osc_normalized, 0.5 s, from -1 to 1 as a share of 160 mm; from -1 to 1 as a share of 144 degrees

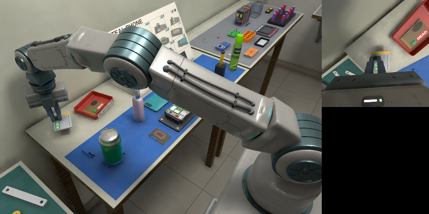R 732 125 787, 0 0 -100, -60 -80 0, 10. Base. Camera 120 431 1359, 41 -62 -67, -84 -55 0

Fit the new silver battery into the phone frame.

[-0.512, -0.245, 0.230, 0.001, -0.002, 0.164, 1.00, 0.000, 0.000, 0.000]
